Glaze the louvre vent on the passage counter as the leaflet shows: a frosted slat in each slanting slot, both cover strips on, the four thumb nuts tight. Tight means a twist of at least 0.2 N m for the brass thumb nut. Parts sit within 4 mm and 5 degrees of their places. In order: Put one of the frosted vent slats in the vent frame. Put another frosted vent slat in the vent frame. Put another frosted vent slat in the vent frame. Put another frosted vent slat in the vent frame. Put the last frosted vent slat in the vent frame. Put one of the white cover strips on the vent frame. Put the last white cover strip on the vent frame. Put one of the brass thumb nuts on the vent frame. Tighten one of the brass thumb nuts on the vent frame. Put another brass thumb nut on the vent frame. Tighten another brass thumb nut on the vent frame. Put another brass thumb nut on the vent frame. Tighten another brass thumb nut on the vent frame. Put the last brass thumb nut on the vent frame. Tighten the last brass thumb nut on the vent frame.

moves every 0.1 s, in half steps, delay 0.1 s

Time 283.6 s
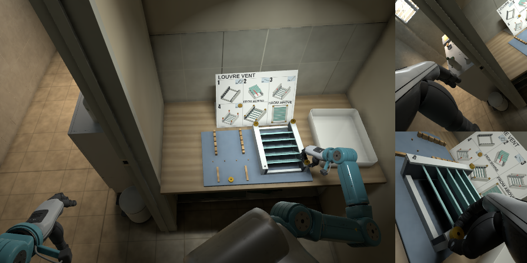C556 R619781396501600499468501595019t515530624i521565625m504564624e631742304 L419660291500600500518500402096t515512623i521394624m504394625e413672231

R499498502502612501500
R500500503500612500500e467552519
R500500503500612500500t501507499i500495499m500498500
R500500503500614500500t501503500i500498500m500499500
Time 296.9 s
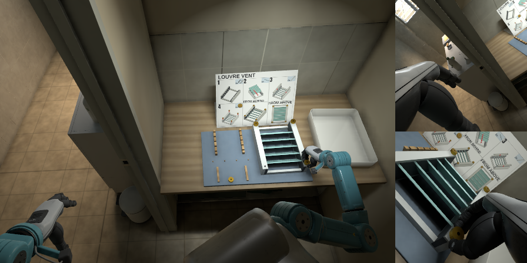C556 R619781396500600499498501600020t514530624i522565624m504564624e628747302 L419660291500600500518500402096t515512623i521394624m504394625e413672231

R499500504500612500500i499494499
R500500503500612500500e471538555
R500500503498612499500
R500498503500588497500e478520570
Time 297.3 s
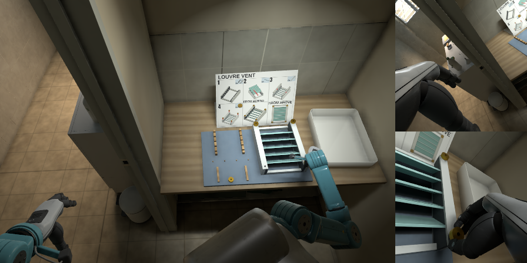C556 R619781396499600500571501570020t514530624i521565625m504564624e621756312 L419659291500600500518500402096t515512623i521394624m504394625e413672231

R502498501500546497500
hold
hold
hold
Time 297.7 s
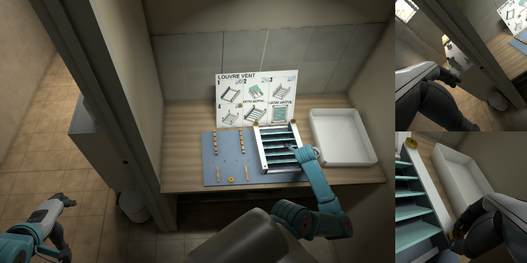C556 R619781396500600501584499554020t514530624i521564625m504564625e620757317 L419659291500600500518500402096t515512623i521394624m504394625e413672231

R502500501497454500500t502505499i500497500
R502502501497408500500t499500500i500500501m500500501
R501500498500388500500t500499500i500502500m500501500e540452425
R503502500500388500500t499499500i500502500m500502500
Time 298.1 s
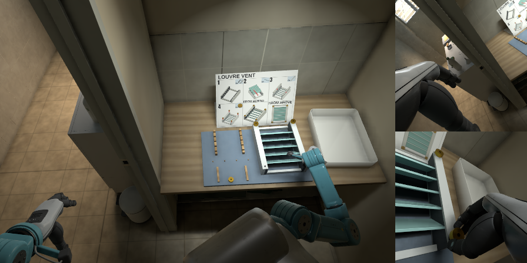C556 R619781397500600500546500589022t515528624i521565626m504565625e625751306 L419659291500600500518500402096t515512623i521394624m504394625e413672231

R503502500500388500500t499498499i500503499m500503499
R503500500500388503500t499498500e533444491
R503498500500388503500i500501500
R503498500502390501500t499499500e508488545
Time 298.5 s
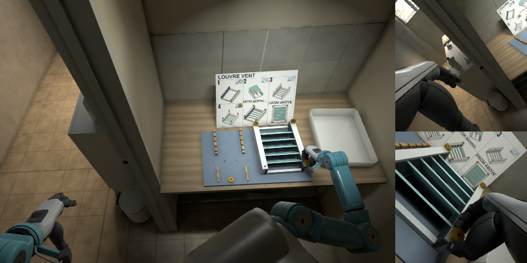C556 R619781396500600499467501594027t514526624i521567625m504567624e632740304 L419659291500600500518500402096t515512623i521394624m504394625e413672231

R502500501502390501500t500499500i500500501m500501501
R499500502500390503500t501503500i500499500m500500501
R500498500500388500500m500501501
R500498500500398500500t501507499i500497499m500499500
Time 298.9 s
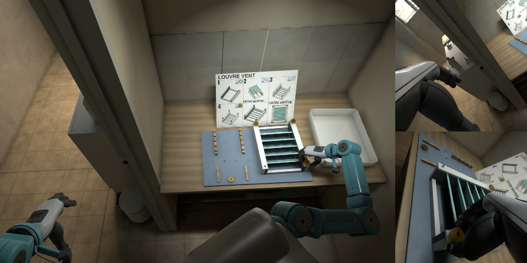C556 R619781396500600500414500550026t514526624i521567625m504568625e633738315 L419660291500600500518500402096t515512623i521394624m504394625e413672231

R500498500500470500500t501500500i500497500m500496500
R500500500498556499500t500503499i500499500m500499500
R501500498498602499500t500508498i500497499m500498499
R500500500500612500500t501512497i500494498m500498499
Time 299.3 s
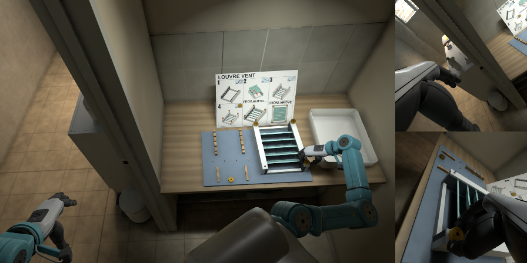C556 R619781396501600500413501549023t515528624i521565625m504566625e633737321 L419660291500600500518500402096t515512623i521394624m504394625e413672231

R499500502502612501500
R499500502502612501500t502510498i499493499
R499498502502612501500e480532462
R499500502502612501500m500499500
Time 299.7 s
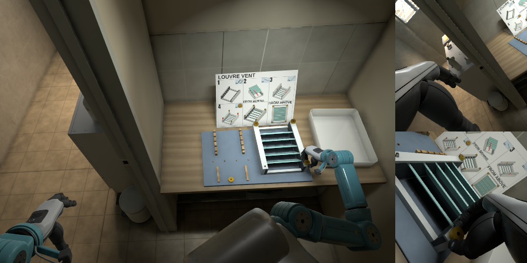C556 R619781396501600499486501599019t514530624i521564625m504564624e630744302 L419659291500600500518500402096t515512623i521394624m504394625e413672231

R500500503502612501500t503511498i500493498m500498500
R500500503500612500500t502509498i500494498m500499500
R500500503500612500500t501503499i500498499
R500500503500604500500t500501500i499500500m500501500
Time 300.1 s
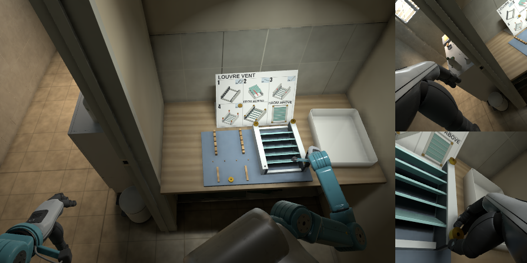C556 R619781396500600500554500584019t514530624i521564625m504564625e625751306 L419659291500600500518500402096t515512623i521394624m504394625e413672231

R502500501498532499500t501500500i500501501
R502502501498446499500t501499500i500502501m500502500
R502502497498400499500t501499500i500503500m500503500
R502502497498388499500t500498500i500503500m500503500
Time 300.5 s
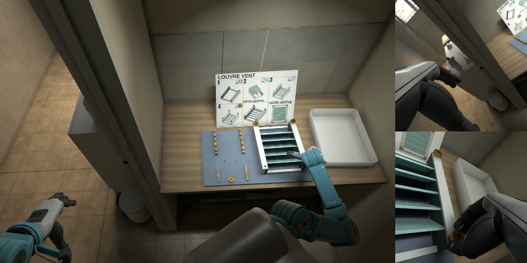C556 R619781397500600500548500588024t515527625i521566626m504566625e624752306 L419659291500600500518500402096t515512623i521394624m504394625e413672231

R501500498500386500500t499498499
R503500500499388502500i500502500
R503500500499388502500t500499500
R502500501502388501500m500501500e508488547
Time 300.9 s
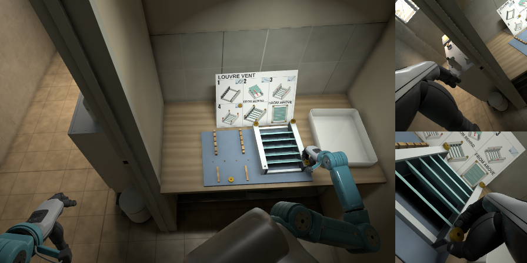C556 R619781396501600499478501598028t514525624i521568626m504568625e630743302 L419660291500600500518500402096t515512623i521394624m504394625e413672231

R502500501502388501500
R499498502500388503500t501502500i500497500m500499501
R500498500499388502500t501503499i500497499m500500501
R500500500500398500500t501507499i500495499m500498500
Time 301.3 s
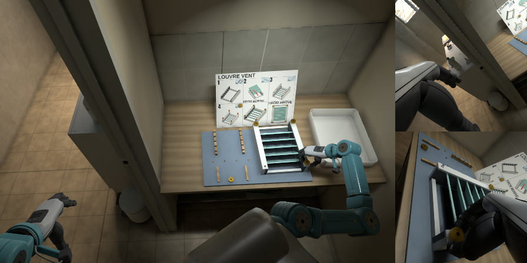C556 R619781396500600500409500541026t515526624i521567625m504568625e633737320 L419659291500600500518500402096t515512623i521394624m504394625e413672231

R499500502500470500500t500503500i500497500m500496500
R500500500497554500500i500498500m500498499
R501500498498600499500t500506498i500496499m500498499
R500500500500612500500t501511497i500494498m500498499
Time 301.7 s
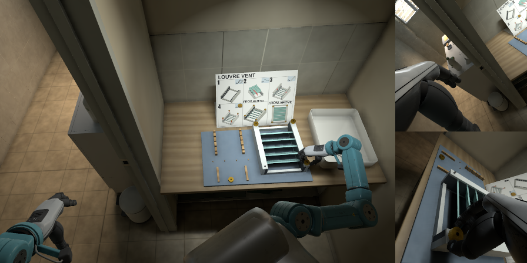C556 R619781396500600499418501557022t514528624i521565625m504565625e632739316 L419659291500600500518500402096t515512623i521394624m504394625e413672231

R499498502502612501500t502510497
R499498502502612501500t502510497i499493498m500497499e486526436
R499500502500612500500t502510498
R499500502502612501500
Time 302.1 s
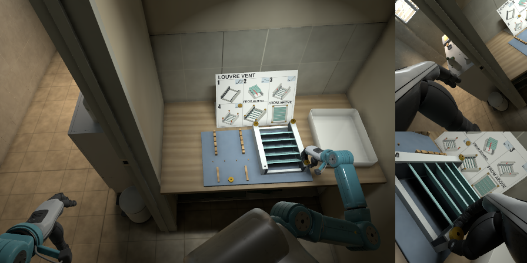C556 R619781396500600499486501599019t514529624i521564625m504563624e630744302 L419659291500600500518500402096t515512623i521394624m504394625e413672232

R499498502502612501500e466552513
R500498503500612500500t503511497
R500500503500612500500
R500500503500608500500
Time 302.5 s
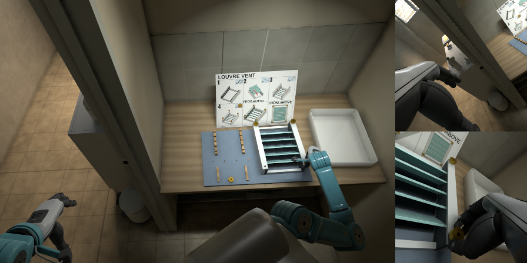C556 R619781396500600500554500584019t514529624i521564625m504563624e624752306 L419659291500600500518500402096t515512623i521394624m504394625e413672231

R502498501498572499500
R502498501498530499500
hold
hold
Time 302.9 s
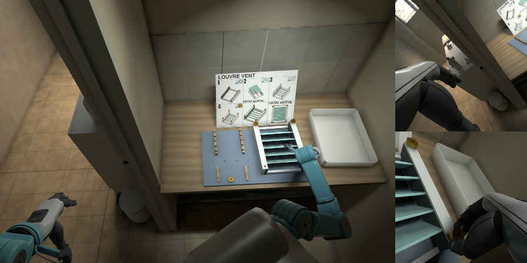C556 R619781396500600501584500554019t514530624i521564625m504563624e619758316 L419659291500600500518500402096t515512623i521394624m504394625e413672231

R502500501498454499500t503509498i500494499
R502500501498408499500t501503499i500498499m500499500e537464433
R501500498498388499500t499500500i500501500m500501500
R501500498497388500500t499499500i500502500m500502500
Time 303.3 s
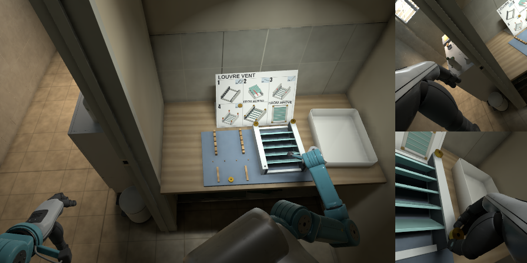C556 R619781396500600500546500589021t516528624i521564625m504563624e625752306 L419659291500600500518500402096t515512623i521394624m504394625e413672231

R500500500499388502500t499499500i500502500m500503500
R503500500502386501500t499498500i500502500m500503500
R504500501502386501500m500502500e528452519
R504500501502388501500e509486550
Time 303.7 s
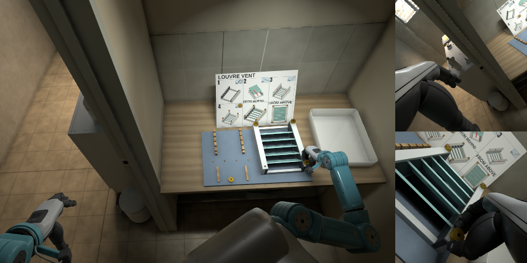C556 R619781396501600500466501594025t515526624i521567625m504567624e632740304 L419659291500600500518500402096t515512623i521394624m504394625e413672231

R502500501500388503500t500499500i500501500e498500572
R499498502500388503500t501502500i500499500m501499501
R500498500500388500500t501503500i500499500m501501501
R500500500500402500500t501507499i500497500m500500501
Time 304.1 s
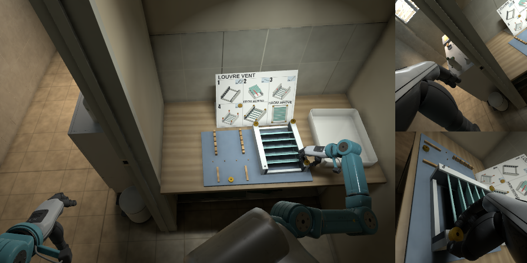C556 R619781396500600500408500539025t515527624i521566625m504567625e632738321 L419659291500600500518500402096t515512623i521394624m504394625e413672231

R500500500500478500500t500503500m500497500
R500500500498562499500i500499500m500499500
R500498497498604499500t500507498i500497499m500498499
R498500499499612502500t502511497i500494498m500498499
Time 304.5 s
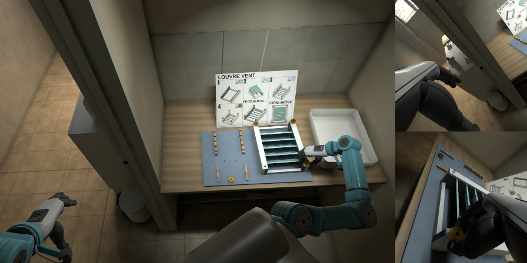C556 R619781396500600500414500550022t515528624i521565625m504565625e632738320 L419660291500600500518500402096t515512623i521394624m504394625e413672231

R499500502500612500500
R499500502500612500500t502511497i499493498m500497499
R497500500502612501500m500498500
R499500502502612501500
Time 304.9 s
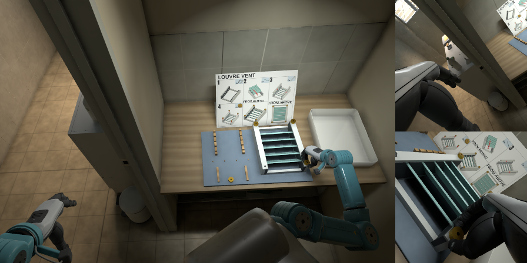C556 R619781396501600499488501599019t514530624i521565625m504563624e629745302 L419659291500600500518500402096t515512623i521394624m504394625e413672231

R499500502502612501500t503510498
R500500503500612500500t503508498i500495499
R500500503500612500500t501503500i500498500m500499500
R500498503500598500500t500500499i500501500m500501500
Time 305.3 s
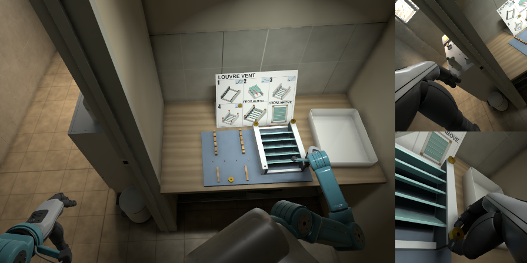C556 R619781396500600500556500583020t514529624i521564625m504563625e624752306 L419659291500600500518500402096t515512623i521394624m504394625e413672231

R500500503498522499500t500499500
R500502500498440499500t501499500i500502500m500502500
R502502497498398499500i500502500m500502500
R502500497498388499500i500501500
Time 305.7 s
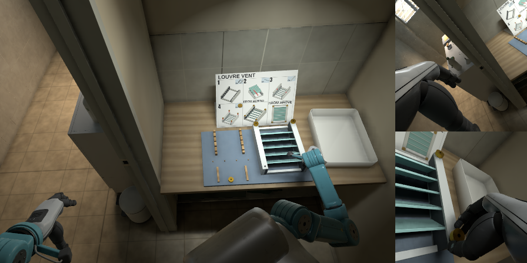C556 R619781397500600500546500589024t514527624i521566625m504565625e624753306 L419659291500600500518500402096t515512623i521394624m504394625e413672231

R501500498499388502500
R503500500499388502500
R503500500502388501500e528454519
R502500501502388501500
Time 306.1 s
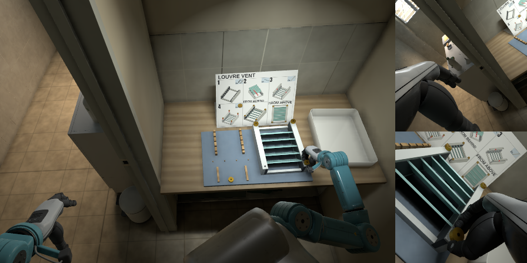C556 R619781396501600499476501597025t514527624i521567625m504566625e630743302 L419660291500600500518500402096t515512623i521394624m504394625e413672231

R502500501500388503500t500499500i500501500m500502500
R502498501499388502500t501501500i500499500m500499500
R500498500500388500500t501503499i500499500m500499500
R499500502500402500500t501507499i500497500m500498500
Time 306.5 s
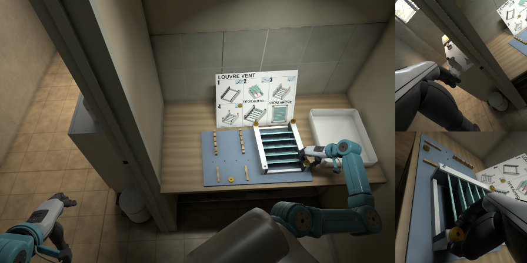C556 R619781396500600500413500549025t515527624i521567625m504567625e633737315 L419659291500600500518500402096t515512623i521394624m504394625e413672231

R499500502499478502500t500499500m500498500
R500500500497562500500t500502500i500499500m501500500
R500500497498604499500t500508498i500498499m500499499
R500500497500612500500t501512497i500496499m500498499e488544409
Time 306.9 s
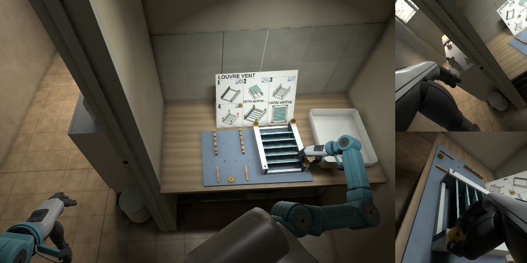C556 R619781396500600499419501559022t515528624i521565625m504565625e633737315 L419659291500600500518500402096t515512623i521394624m504394625e413672231

R500500500500612500500e481546423
R499500502502612501500i499494499m500498500
R498500503502612501500m500498500
R498500503500612500500t502510498e471544492
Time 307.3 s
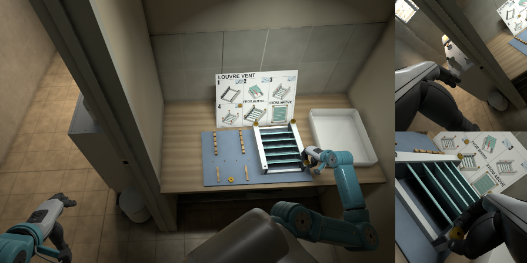C556 R619781396500600500488500599019t514530624i521565625m504564624e629745302 L419659291500600500518500402096t515512623i521394624m504394625e413672232

R500500503500612500500
R500500503500612500500
R500500503500612500500e473534567
R500500503498606499500
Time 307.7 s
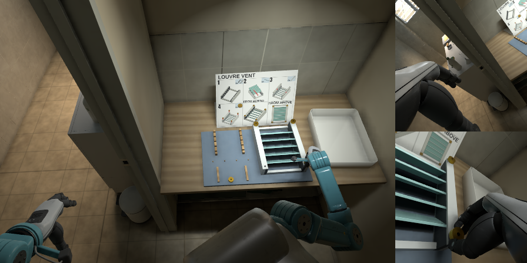C556 R619781396499600500556500583019t514530624i521564625m504564625e623753306 L419660291500600500518500402096t515512623i521394624m504394625e413672231

R502498501498568499500t503509498i500495499
R502498501498526499500t503508498i500496499
hold
Rt503507498i500497499m500499500
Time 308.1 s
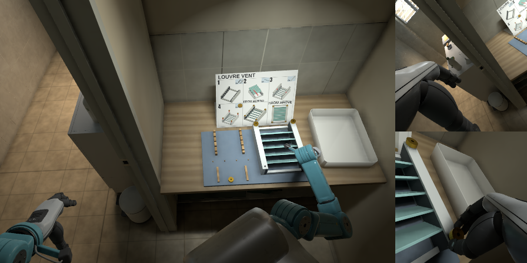C556 R619781396500600501584500554020t514530624i521564625m504564625e620757317 L419659291500600500518500402096t515512623i521394624m504394625e413672232

R502500501498492499500t502505499i500498499
R502500501498454499500t501502500i500499500m500500499
R500502500497412500500t499500500i500501500m500501500e533466435
R501502498499392502500t499499500i500502500m500502500
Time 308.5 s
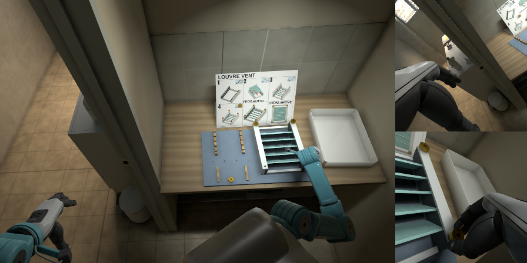C556 R619781397500600500563500578021t515528625i521565625m504564625e623754310 L419660291500600500518500402096t515512623i521394624m504394625e413672232

R501502498500388500500t499499499i500503500m500502500
R501500498500388500500t499498499i500503500m500503500
R503500500500388500500t500502500i500499500m500499500
R506500499502390501500
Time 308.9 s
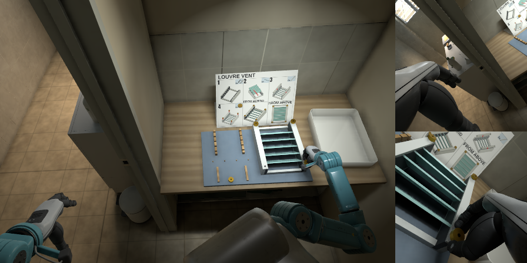C556 R619781396501600499487501599025t514527624i521567625m504567625e631742302 L419660291500600500518500402096t515512623i521394624m504394625e413672231

R503500500500400503500t501501500i500499500m500499500e508488537
R502498501500472503500t501502499m500501500e490522515
R499500502502554501500t501507498i500497499m500499500
R498500499500600500500t501513497i500493498m500497499
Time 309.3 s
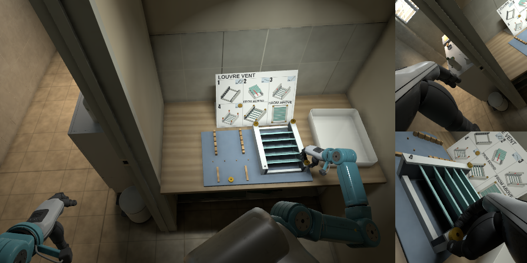C556 R619781396500600500458500591024t515527624i521566625m504566625e631742306 L419660291500600500518500402096t515512623i521394624m504394625e413672231

R497500500500610500500t502515496i500492498m500496499e474542489
R499500504500612500500i499492498
R500500503500614500500t503513497i499491498m501496499
R502500504500614500500i499492498
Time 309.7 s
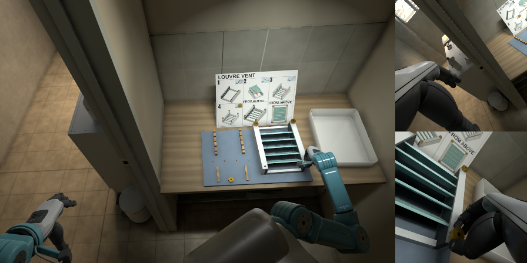C556 R619781396499600500545501589019t513530624i521564625m504564624e624753306 L419660291500600500518500402096t515512623i521394624m504394625e413672232

R502500504500608500500t504514496
R502498501500572497500t505513496i499494498m500497499
R503498500500530497500t506512497i499495499m500498499
Rt507511498i499496499
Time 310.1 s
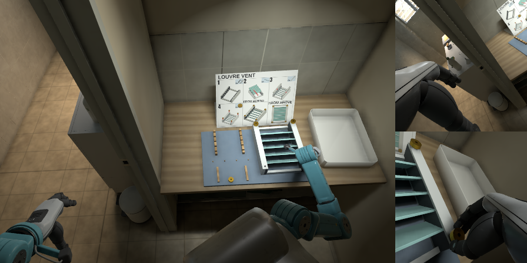C556 R619781397500600501584500555019t511530624i521563625m504564625e619758317 L419660291500600500518500402096t515512623i521394624m504394625e413672232

Rt507510498i499497499
R502500501t505508498i500497499m500498499
Rt501503499i500498499m500499500
Rt499500499i501500500m500501500
Rt499499499i500501500m500502500
Rt500499500i500502500m500503500
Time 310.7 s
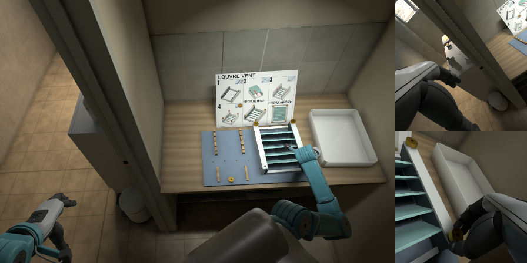C556 R619781397500600501584500555022t512528624i521564625m504564624e619758317 L419659291500600500518500402096t515512623i521394624m504394625e413672232

Rt500499500i500503500m500504500
Rt501495500i500505500m500505500
Rt502495500i500505500
Rt503496501m500503501
hold
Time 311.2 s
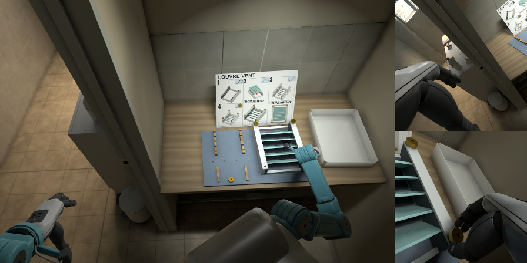C556 R619781397500600500584500555032t513523624i521570625m504570624e619758317 L419660291500600500518500402096t515512623i521394624m504394625e413672232

R500500500500496500500
R500502500500460500500
R500502497499418502500t501501500
R501500496500394500500
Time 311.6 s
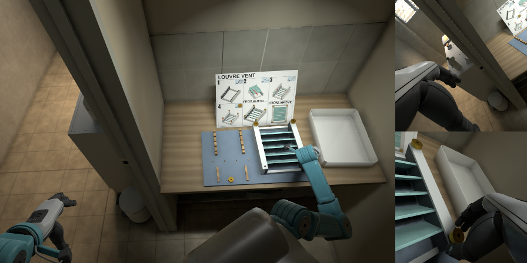C556 R619781397500600500577500564034t514522625i521571625m504571625e620757314 L419660291500600500518500402096t515512623i521394624m504394625e413672232

R501500498500388500500t501502500m500499500
R500500500502388501500i500499501
R500498500502394501500
R497498500503430502500
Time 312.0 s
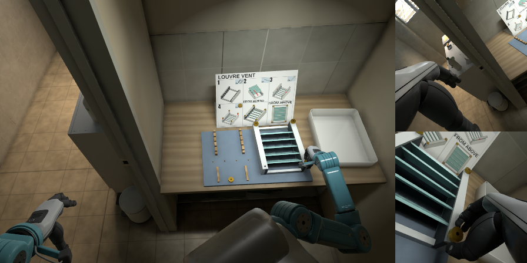C556 R619781396500600499499501600032t515524625i521571625m504570625e630744302 L419659291500600500518500402096t515512623i521394624m504394625e413672232

R500500503502472501500
R500500500
hold
hold
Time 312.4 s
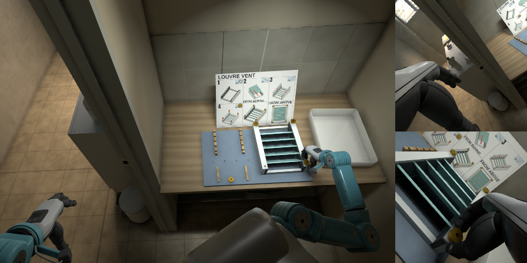C556 R619781396500600500477500597031t515524625i521570626m504570625e631743303 L419660291500600500518500402096t515512623i521394624m504394625e413672232

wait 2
Rt500503500i500495500m500497500
R498502499t500506500i500493500m500495500
Ri500493500m500495500
R500500500t500505500i500493500m500495500
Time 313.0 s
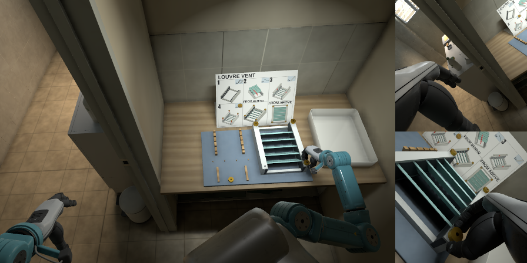C556 R619781396500600500478500597024t515527625i521565626m504567625e630743302 L419659291500600500518500402096t515512623i521394624m504394625e413672232

Rt500500499i500498499m500495500
Rm500495500
Rm500495500
Rt501509498i499492498m500498499
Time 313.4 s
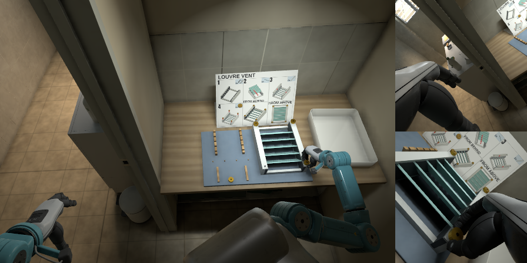C556 R619781396500600500478500597022t515527624i521564626m504562626e630743303 L419660291500600500518500402096t515512623i521394624m504394625e413672232

Rt502523494i499483495m500495497
Rt504535487i499475491m500490495
R501500498500508500500t504537484i498474489m500488494
R500500500500544500500
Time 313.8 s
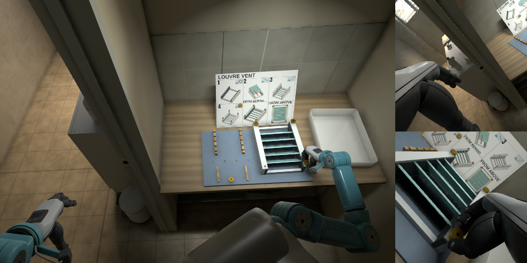C556 R619781396500600500480500598015t515531624i528559625m504561625e630743302 L419659291500600500518500402096t515512623i521394624m504394625e413672232

R499500502500586500500m501487494
R499500504500606500500t507534484i490482491m502486493
R502500504500612500500t512533485i490484492m502483493
R507500505500614500500t516532485m501483493
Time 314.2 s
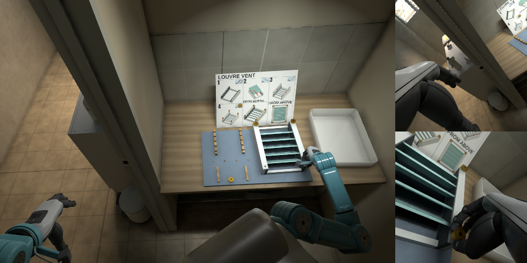C556 R618781396499600500537500593012t508534623i524555624m504567626e627749303 L419660291500600500518500402096t515512623i521394624m504394625e413672231

R508500499498608499500t508523491i500489495m501485495
R503498495498568499500t493498500i504499500m499501499
R499496494501526498500t490487503i505503501m499510502
R500498497498506499500t490487503i502503501m499510502
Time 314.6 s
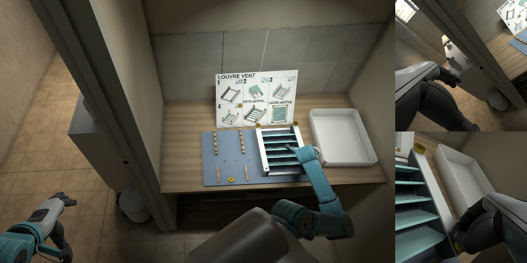C556 R619781397500600501584500555000t517544620i522554623m504561624e620757317 L419660291500600500518500402096t515512623i521394624m504394625e413672232

Rt492485503i502507501m500509502
R501502496t493486503i501507501m500506501
R499502494500500500500t496484502i501511501m500507500
Rt499484502i499510501
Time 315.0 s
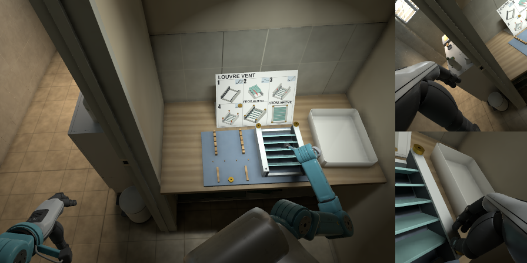C556 R619781397500600500584500554022t512530623i523562625m504571626e620757317 L419660291500600500518500402096t515512623i521394624m504394625e413672232

Rt501486501i498508501m500502500
Rt503494501i498505501m500498500
Rt503501500i499503500
Rt502504500
